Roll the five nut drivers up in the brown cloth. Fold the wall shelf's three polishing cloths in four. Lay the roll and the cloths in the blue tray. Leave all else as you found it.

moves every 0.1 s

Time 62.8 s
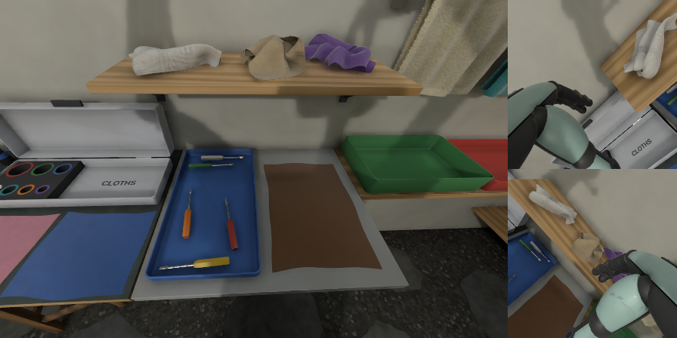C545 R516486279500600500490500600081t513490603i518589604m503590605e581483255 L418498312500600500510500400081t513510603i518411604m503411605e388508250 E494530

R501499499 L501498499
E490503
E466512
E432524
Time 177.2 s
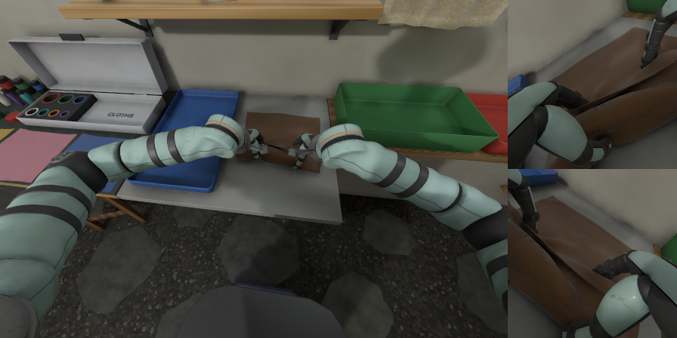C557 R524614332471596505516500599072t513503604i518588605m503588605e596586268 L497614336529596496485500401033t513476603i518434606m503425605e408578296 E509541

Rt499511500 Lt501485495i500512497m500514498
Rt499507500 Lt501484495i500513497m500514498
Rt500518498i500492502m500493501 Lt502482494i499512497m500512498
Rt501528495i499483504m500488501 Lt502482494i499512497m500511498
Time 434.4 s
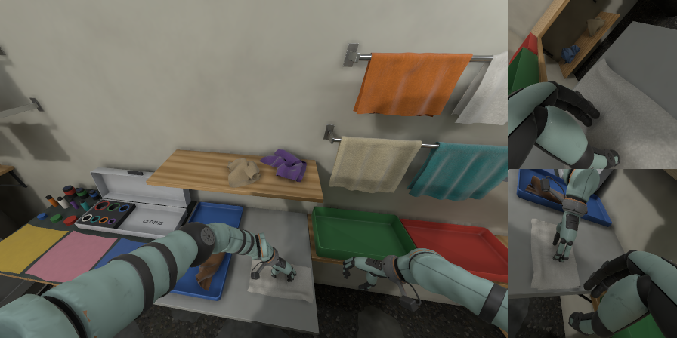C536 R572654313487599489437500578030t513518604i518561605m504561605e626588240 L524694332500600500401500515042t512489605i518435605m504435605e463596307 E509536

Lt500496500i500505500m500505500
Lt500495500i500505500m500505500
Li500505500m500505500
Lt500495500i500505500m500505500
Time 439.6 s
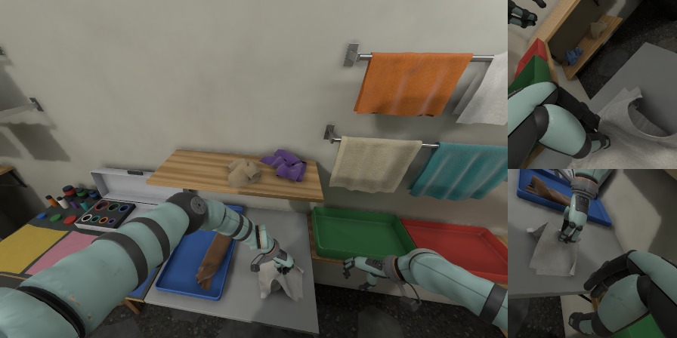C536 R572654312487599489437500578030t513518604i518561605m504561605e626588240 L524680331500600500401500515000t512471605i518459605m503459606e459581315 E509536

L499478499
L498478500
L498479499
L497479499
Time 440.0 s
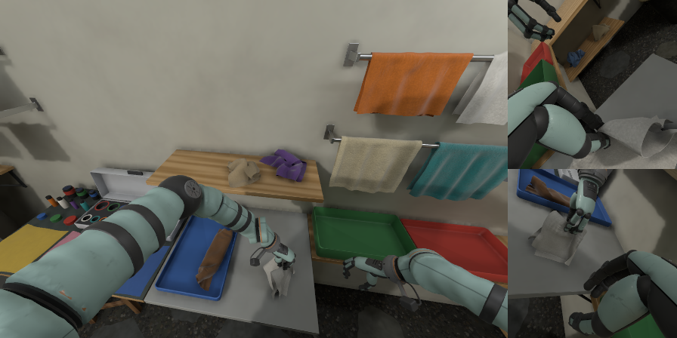C536 R572654312487599489437500578030t513518604i518561605m504561605e626588240 L523671331500600500401500515000t512471605i518459605m503459606e458572318 E509536

L497478499
L497480499
L498483499
L498486500
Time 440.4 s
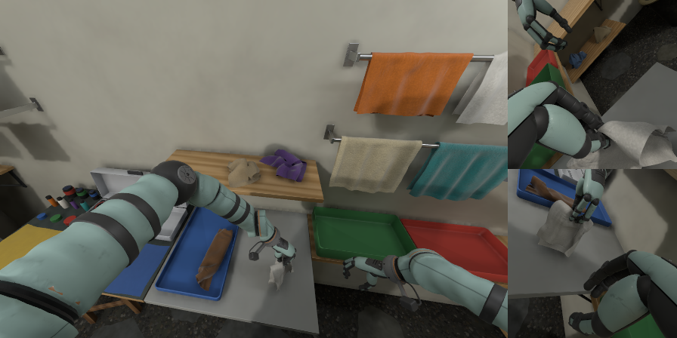C536 R572654312487599489437500578030t513518604i518561605m504561605e626588240 L523663332500600500401500515000t512471605i518459605m503459606e456564320 E509536

L498489500
L498494499
hold
hold
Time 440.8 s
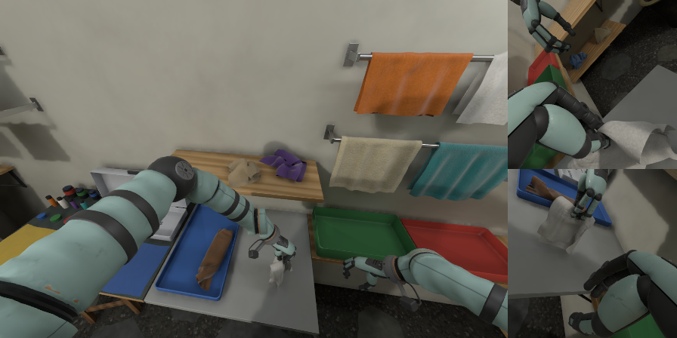C536 R572654312487599489437500578030t513518604i518561605m504561605e626588240 L522661332500600500401500515000t512471605i518459605m503459606e456562320 E509536

hold
hold
hold
hold
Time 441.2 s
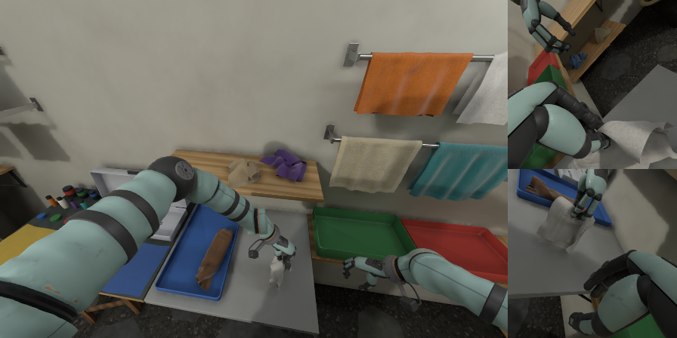C536 R572654312487599489437500578030t513518604i518561605m504561605e626588239 L522661332500600500401500515000t512471605i518459605m503459606e456562320 E509536

hold
hold
hold
hold
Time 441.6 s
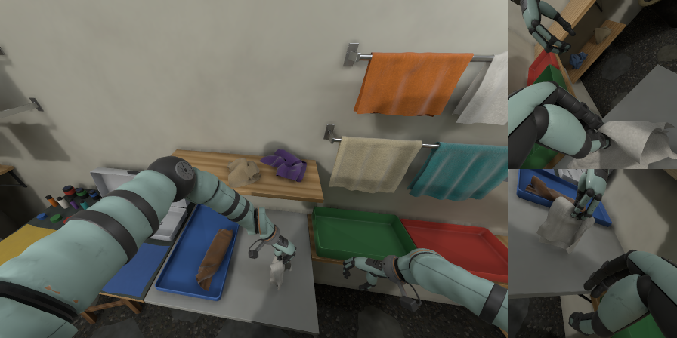C536 R572654312487599489437500578030t513518604i518561605m504561605e626588239 L523661332500600500401500515000t512471605i518459605m503459606e456562320 E509536

hold
hold
hold
hold
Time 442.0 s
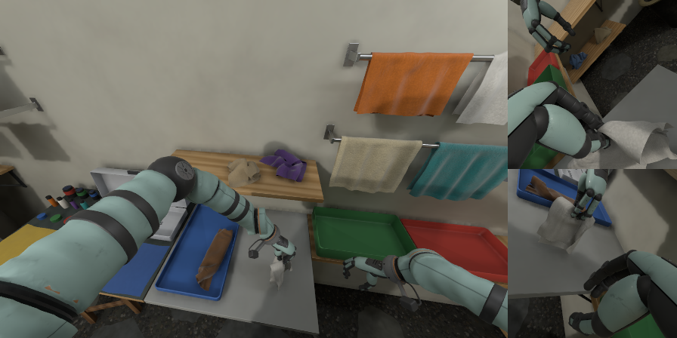C536 R572654312487599489437500578030t513518604i518561605m504561605e626588239 L523661332500600500401500515000t512471605i518459605m503459606e456562320 E509536

hold
hold
hold
L493496498500497500500
L486493497500495500500
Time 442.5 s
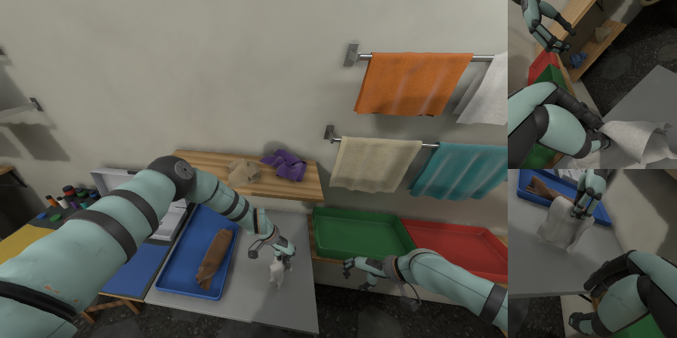C536 R572654312487599489437500578030t513518604i518561605m504561605e626588239 L522661331500600500401500514000t512471605i518459605m503459606e455561320 E509536

L478490495500492500500
L472488493500490500500
L468486492500488500500
L465486492500486500500
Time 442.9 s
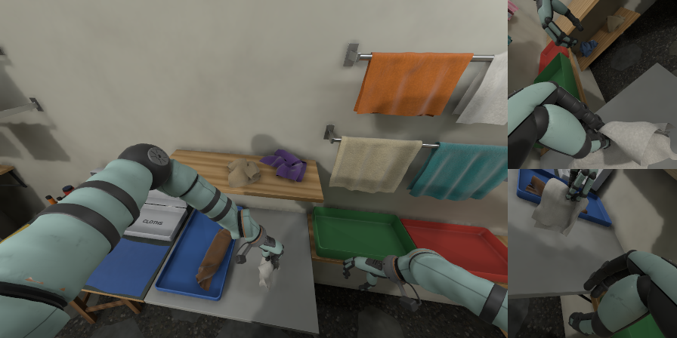C536 R572654312487598489437500578030t513518604i518561605m504561605e626588239 L510656329500600500400500498000t512471605i518459605m503459606e442555322 E509536

L465487492500486500500
L465488492500487500500e468488497
L466491492499486500500e468491495
L466493492499486501500
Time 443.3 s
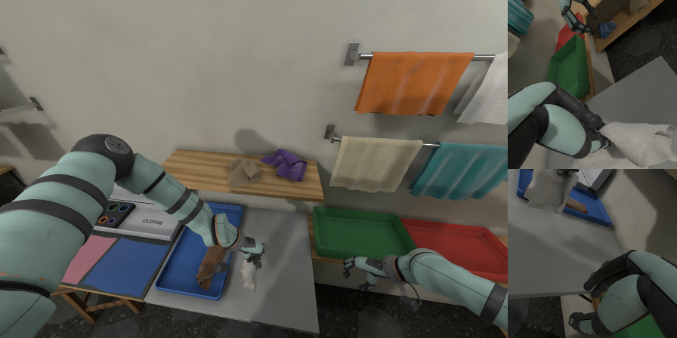C536 R572654312487598489437500578030t513518604i518561605m504561605e627587239 L495651326501600500403501476000t512471605i518459605m503458606e426550320 E509536

L466495492500486501500
L467499491500486500500
L468499491500486500500
L468499491500487500500
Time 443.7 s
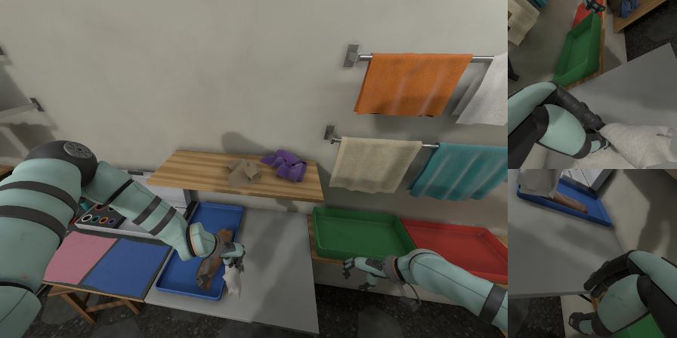C536 R573655313487598489437500578030t513518604i518561605m504561605e627588240 L481651323500600500411500455000t512471605i518459605m503458606e411552316 E509536

L469499491500487500500
L469499491500486500500e472503485
L470499491500486500500
L470499491500486501500
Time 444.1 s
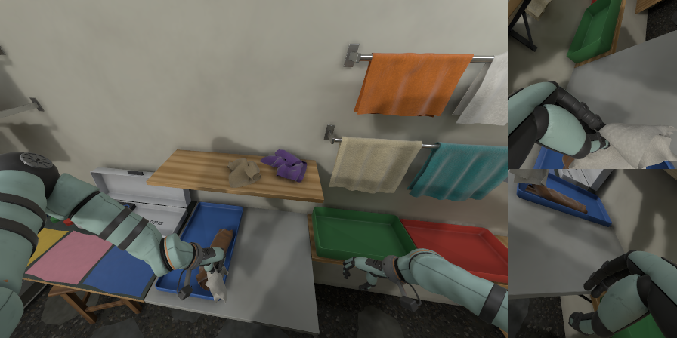C536 R573654313487599489437500578030t513518604i518561605m504561605e627588240 L467650319500600500422500438000t511471605i518459605m503458606e398553309 E509536

L470499490500486501500
L471499491500486500500
L471499491500486500500
L470499490500486500500e480500480
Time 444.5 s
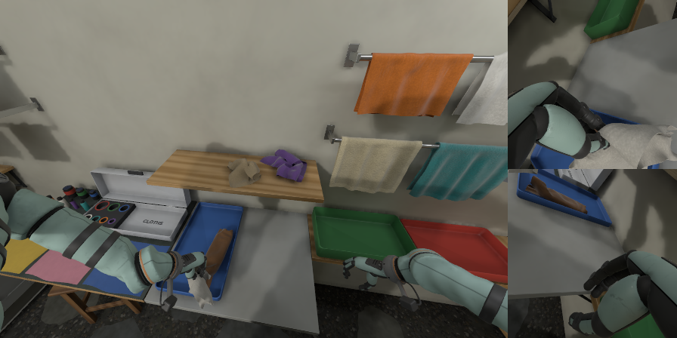C536 R573654313487599489437500578030t513518604i518561605m504561605e627588240 L454651315500600500437500422000t511471605i518459605m503458606e386555299 E509536

L470499490500486500500e481499479
L470500490500486500500e482499478
L470501490500486500500
L469504490500486500500
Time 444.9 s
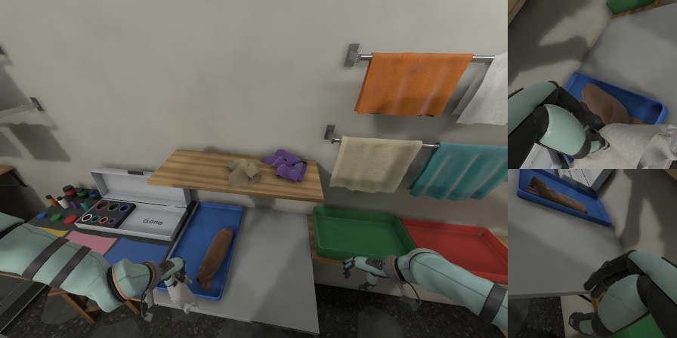C536 R573654313487599489437500578030t513518604i518561605m504561605e627588240 L441651311500600500456500410000t511471605i518459605m503458606e378554289 E509536

L469509489500486500500
L469513489500486501500
L472514490500487501500
L475514492500489500500
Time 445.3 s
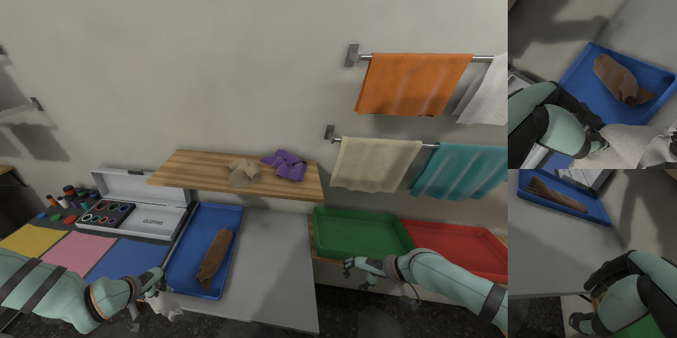C536 R573654313487599489437500578030t513518604i518561605m504561605e627588240 L429656307500600500473500404000t511471605i518459605m503458606e373557281 E509536

L480511493500491500500e497504495
L487507494500494500500e499502499
L494503496500497500500
L498500498
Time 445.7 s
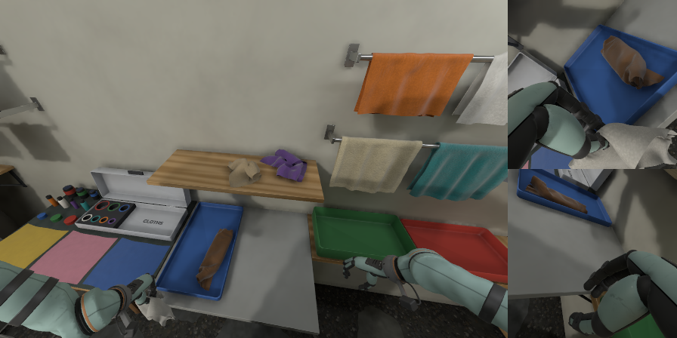C536 R573654313487599489437500578030t513518604i518561605m504561605e627588240 L421660305500600500485500401000t511471605i518459605m503458606e372558280 E509536

hold
hold
hold
hold
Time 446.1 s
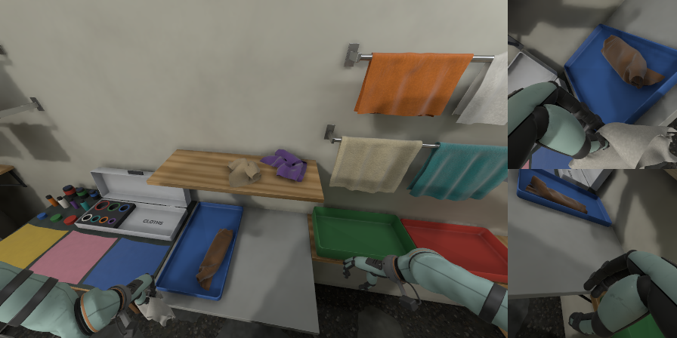C536 R573654313487599489437500578030t513518604i518561605m504561605e627588240 L421660305500600500485500401000t511471605i518459605m503458606e372558280 E509536

L501499499
hold
hold
hold
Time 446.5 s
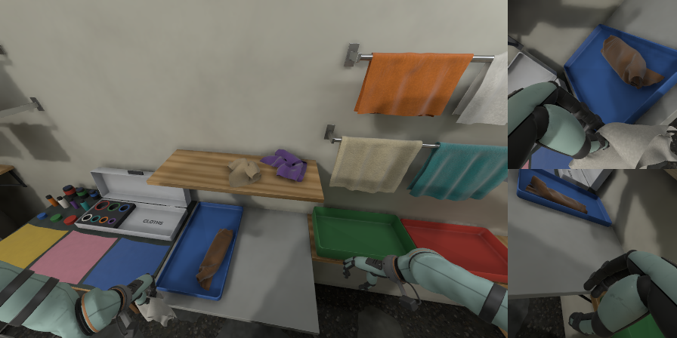C536 R573654313487599489437500578030t513518604i518561605m504561605e627588240 L421661305500600500485500401000t511471605i518459605m503458606e372558280 E509536

L500498499
hold
hold
hold
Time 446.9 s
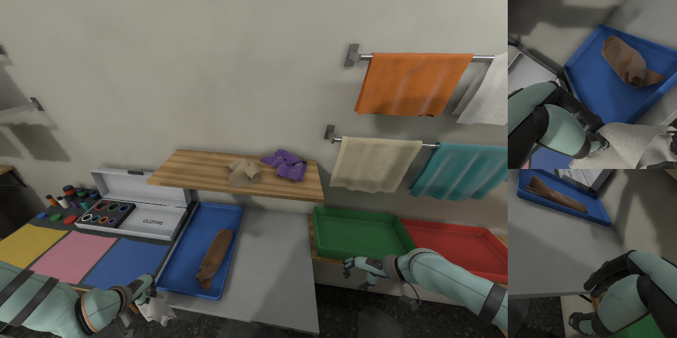C536 R573654313487599489437500578030t513518604i518561605m504561605e627588240 L421660305500600500485500401000t511471605i518459605m503458606e372558280 E509536

L500501502
L501504504
L501506507499500501500
L501508510498500501500
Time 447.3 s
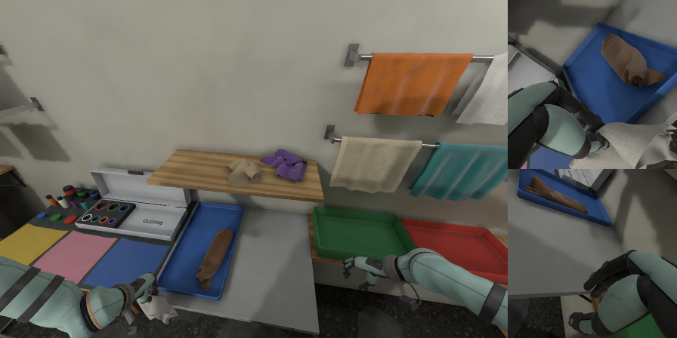C536 R573654313487599489437500578030t513518604i518561605m504561605e627588240 L422662306500600499485499401000t511471605i518459605m503458606e373560282 E509536

L501509513497499501500
L501510514497499500500
L502509514497500500500
L502508515497500501500
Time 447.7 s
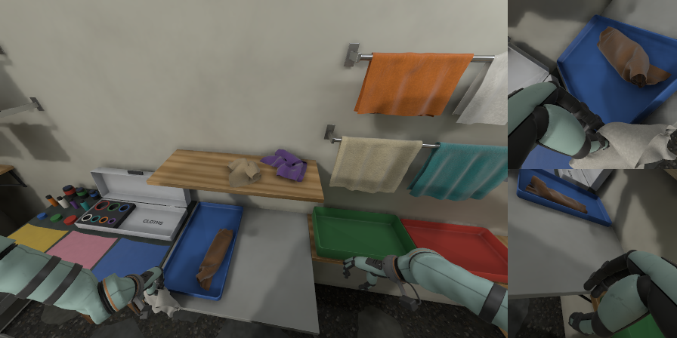C536 R573654313487599489437500578030t513518604i518561605m504561605e627588240 L422667312499600495486495401000t511471605i518459605m503458606e376562287 E509536

L502507516496500501500
L502506517496500501500e512501516
L502506517496500501500e513499517
L502506517496500500500e513499516
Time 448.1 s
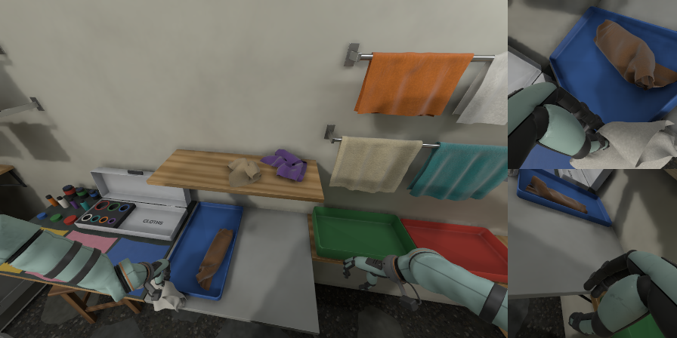C536 R573654313487599489437500578030t513518604i518561605m504561605e627588240 L423671321498599488486488402000t511471605i518459605m503458606e381563294 E509536

L502506517496500501500
L502506517496500501500
L502506517496500501500
L502507516496500501500e511506510
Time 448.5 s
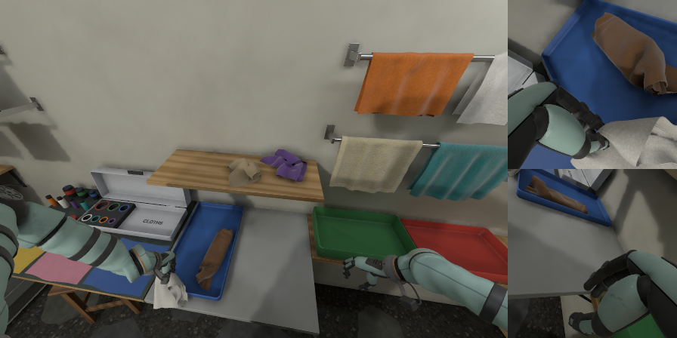C536 R573654313487599489437500578030t513518604i518561605m504561605e627588240 L424674327497598482486482403000t511471605i518459605m503458606e388563300 E509536

L502508515496500501500
L502508515497500500500
L502509515497500500500
L502510515496500501500
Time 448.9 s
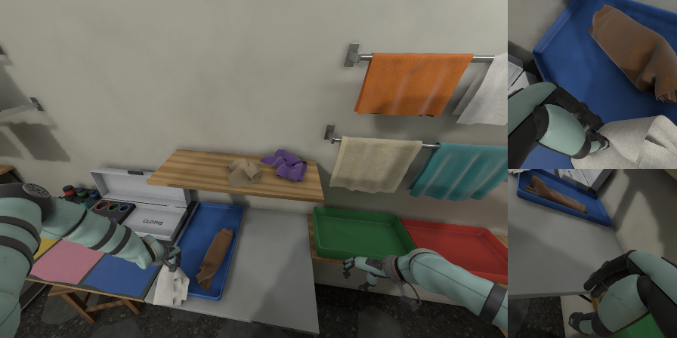C536 R573654313487599489437500578030t513518604i518561605m504561605e627588240 L425679335497597476486475404000t511471605i518459605m503458606e394566305 E509536

L501510515496500501500e519507513
L502510515496500501500e520508512
L502511514496500501500e522509512
L502511513496500501500e524509512
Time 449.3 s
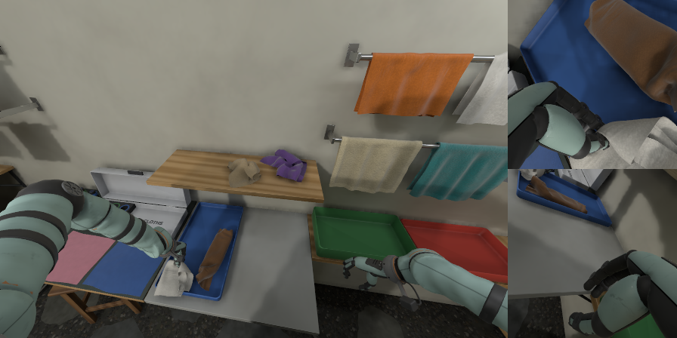C536 R573654313487599489437500578030t513518604i518561605m504561605e627588240 L426685342495595469486468406000t511471605i518459605m503458606e403569311 E509536

L502511512496500501500e527508512
L502509510497500501500e529507512
L501506508498500501500e526505510
L501504506e520505507
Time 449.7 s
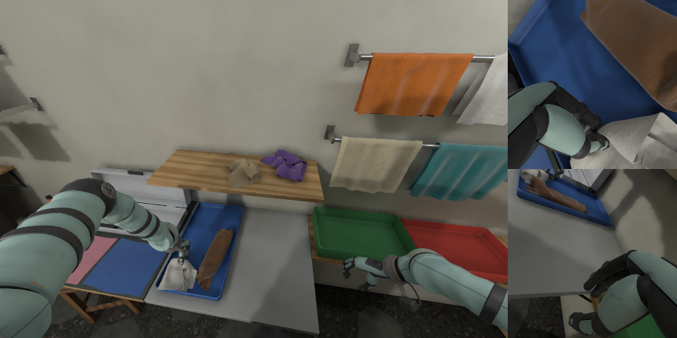C536 R573654312487599489437500578030t513518604i518561605m504561605e627588239 L426689347494593464486463408000t511471605i518459605m503458606e414572316 E509536

L500501503e512504504
L499499500500500500500e505501501
Le501501500
hold
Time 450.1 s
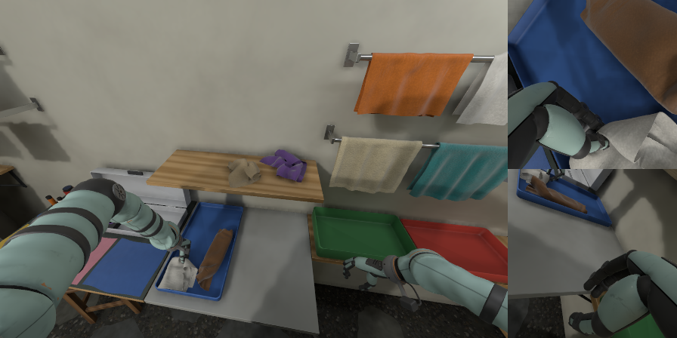C536 R573654312487599489437500578030t513518604i518561605m504561605e627588239 L426690348494593463486463408000t511471605i518459605m503458606e417573317 E509536

hold
hold
L500499501499499501500e501502500
L501499503498498500500e499505499
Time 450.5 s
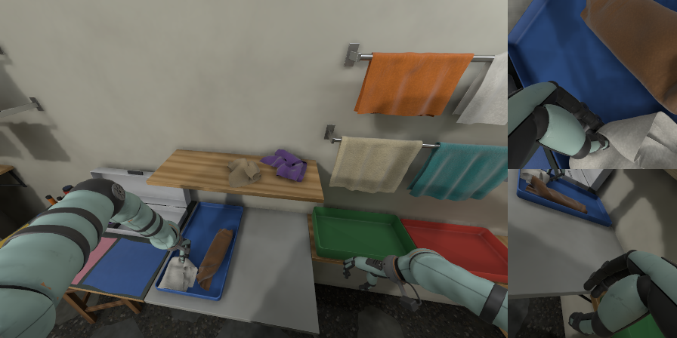C536 R573654312487599489437500578030t513518604i518561605m504561605e627588239 L426690348494593463487462408000t511471605i518459605m503458606e417573316 E509536

L502500504496497500500
L501500506495496500500
L499499508494495500500
L499499508494495500500
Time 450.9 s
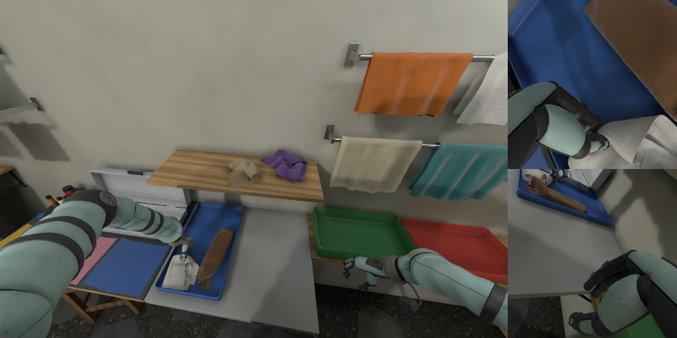C536 R573654312487599489437500578030t513518604i518561605m504561605e627588240 L427690351496590456493455411000t511471605i518459605m503458606e412578313 E509536

L501499507494495500500
L502499507494496500500
L501499506496497500500
L500499503498497501500
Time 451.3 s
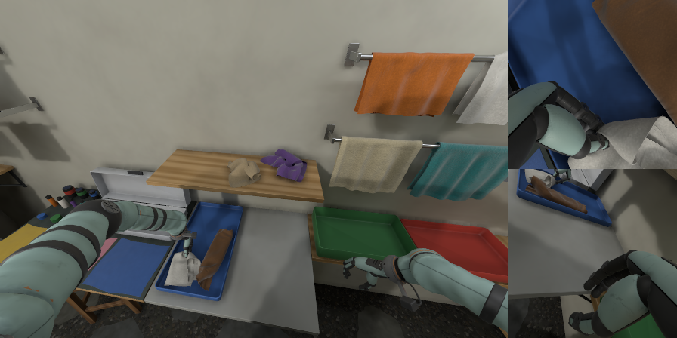C536 R573654312487599489437500578030t513518604i518561605m504561605e627588239 L427691354499585448498448415000t511471605i518459605m503458606e413584312 E509536

L500499501
L499499499500500500500
hold
hold
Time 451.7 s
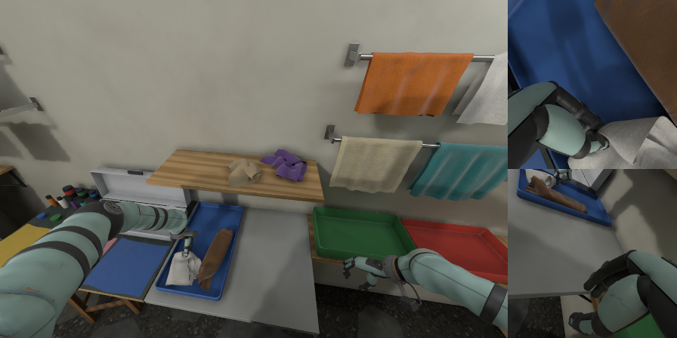C536 R573654312487599489437500578030t513518604i518561605m504561605e627588239 L428691355500585447499447415000t511471605i518459605m503458606e414585312 E509536

Li497519490
Lt504477490i498511494m501505496
Lt503494498i500495500m500492500
Lt502507500i499485501m500486500
Lt502510500i498484500m500488499
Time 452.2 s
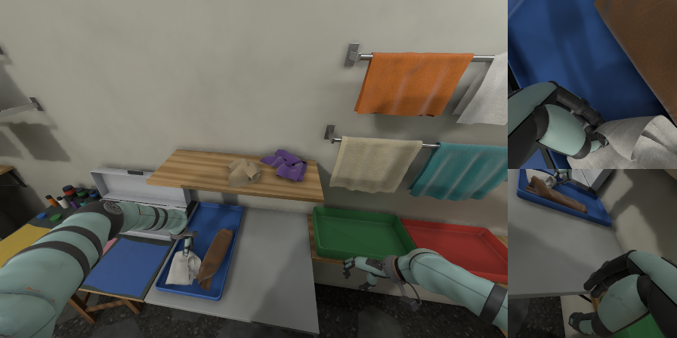C536 R573654312487599489437500578030t513518604i518561605m504561605e627588239 L427691355499585447500447415001t512469604i520457605m503454606e414585312 E509536

Lt501512501i499487500m500490500
Lt500505500i499494500m500495500
Li499498500m500498500
hold
hold
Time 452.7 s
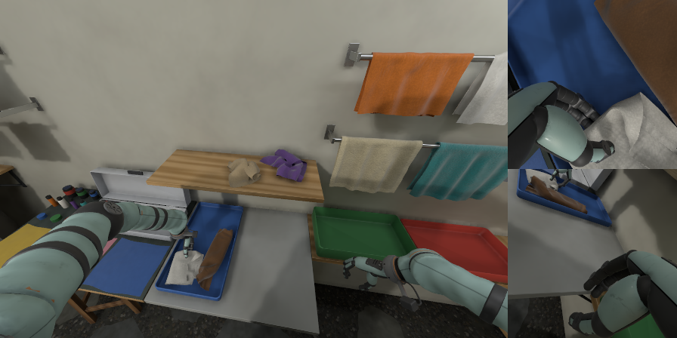C536 R573654312487599489437500578030t513518604i518561605m504561605e627588239 L427691355499585447500447415024t513479604i518442605m503442605e414585312 E509536

hold
L500497502502501500500
L500495505505501500500
L500492506508502500500
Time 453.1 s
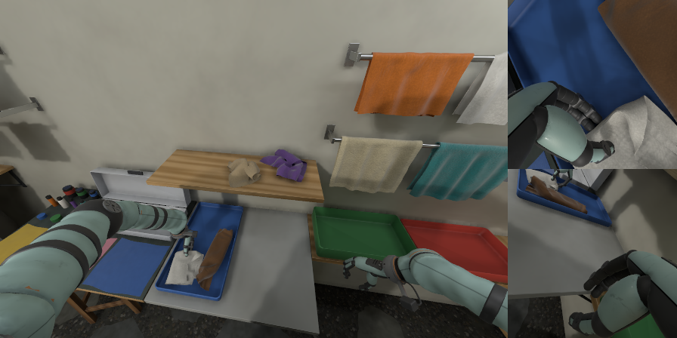C536 R573654312487599489437500578030t513518604i518561605m504561605e627588239 L427690356499587452498452413024t513479604i518442605m503442605e414584312 E509536

L499489505510503500500
L497486500512503500500e493476504
L494484493512503499500e494470505
L495487487510503498500e490477501
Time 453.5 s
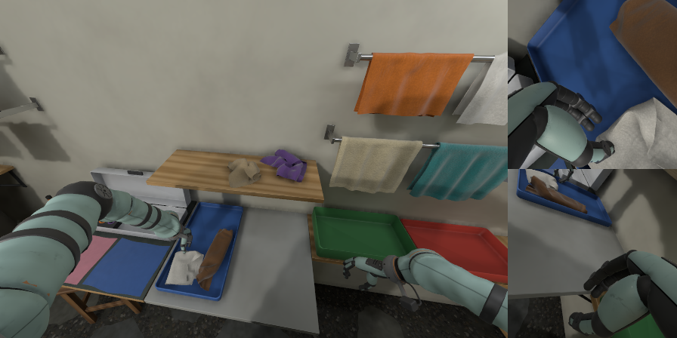C536 R573654312487599489437500578030t513518604i518561605m504561605e627588239 L426685357497594466494466406024t513479604i518442605m503442605e411573314 E509536

L497492484508503498500e477492491
L498494485508502499500e464505480
L496498484510501499500
L494502481511501499500
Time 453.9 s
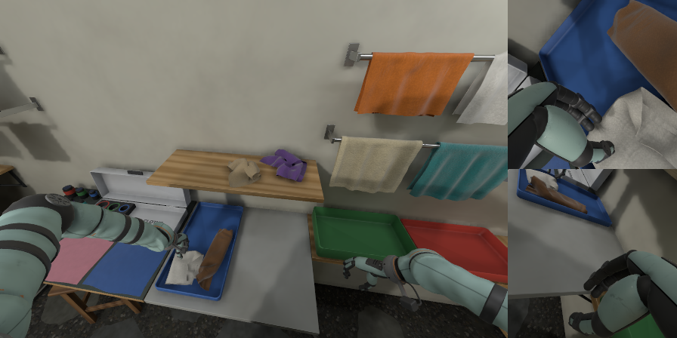C536 R573654312487598489437500578030t513518604i518561605m504561605e627588239 L425683351498598479491479403024t513479604i518442605m503442605e397574306 E509536

L494506479512501499500
L496510480512500499500
L499511484509500499500
L502511489507500499500
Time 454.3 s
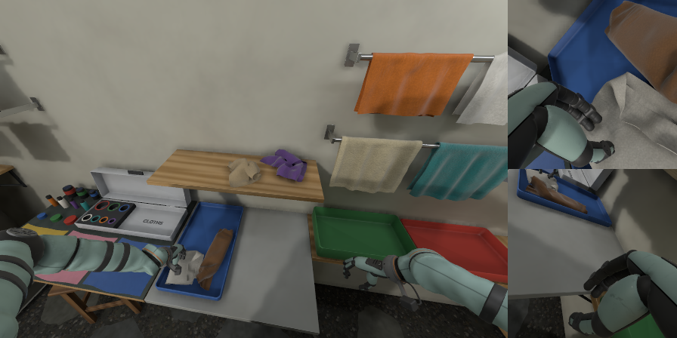C536 R573654313487599489437500578030t513518604i518561605m504561605e627588240 L424688343499600496490496401024t513479604i518442605m503442605e386584294 E509536

L504510492505500499500
L504508495
L502504497501500500500
L501500499501500500500
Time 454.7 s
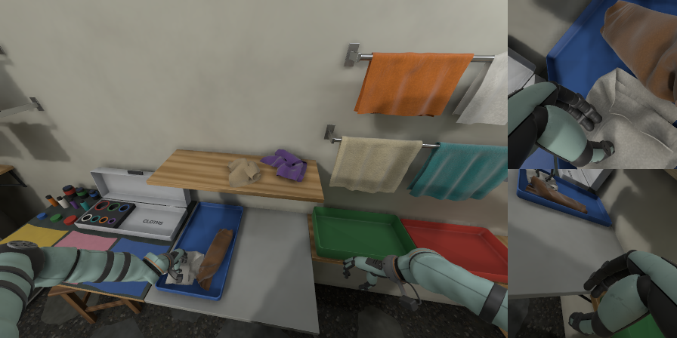C536 R573654313487599489437500578030t513518604i518561605m504561605e627588240 L425691342500600499491499400024t513479604i518442605m503442605e386589290 E509536

L500499499
hold
hold
L500499499
L501499499
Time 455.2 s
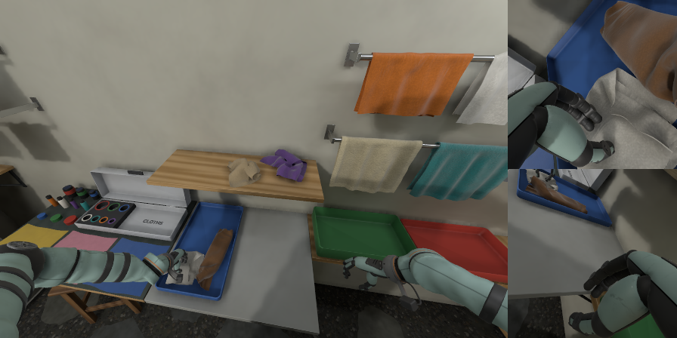C536 R573654313487599489437500578030t513518604i518561605m504561605e627588240 L425691342500600500490500400024t513479604i518442605m503442605e386589290 E509536

L503499499
L506499498
L508500498
L510500498
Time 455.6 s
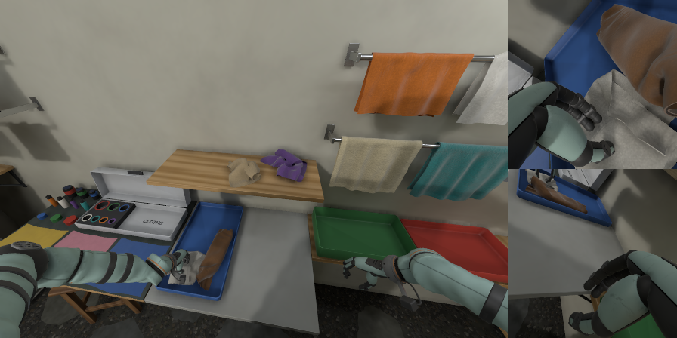C536 R573654313487599489437500578030t513518604i518561605m504561605e627588240 L428692341500600500491500400024t513479604i518442605m503442605e387590290 E509536

L511499498
L512499498e506502505
L512499498e507502506
L512499499
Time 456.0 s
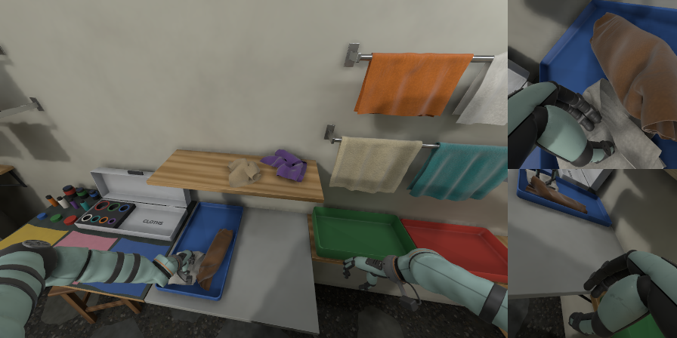C536 R573654313487599489437500578030t513518604i518561605m504561605e627588240 L433692341500600500491500400024t513479604i518442605m503442605e389592292 E509536

L512498499
L511498499
L510498499
L509498500
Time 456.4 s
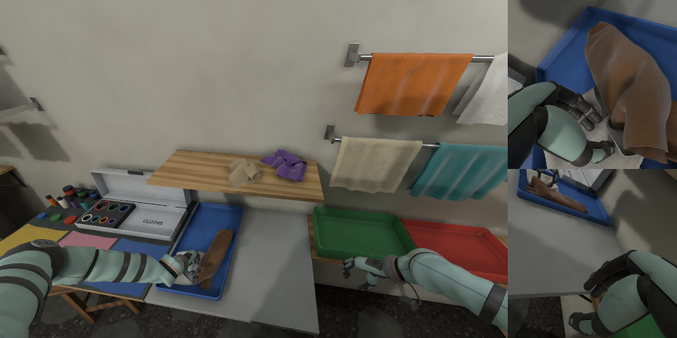C536 R573654313487599489437500578030t513518604i518561605m504561605e627588240 L438692341500600500491500400024t513479604i518442605m503442605e391593293 E509536

L506498500
L503499499
hold
L500499499
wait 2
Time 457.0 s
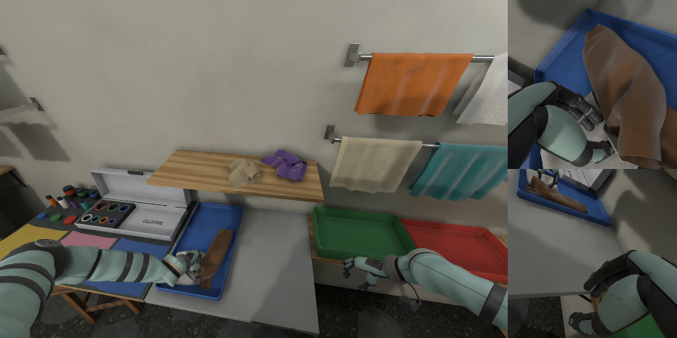C536 R573654313487599489437500578030t513518604i518561605m504561605e627588240 L440692341500600500491500400024t513479604i518442605m503442605e392594294 E509536

L500492499t500506500i500494500m500494500
L500485499
L499478499
L500472499501501500500e491480503
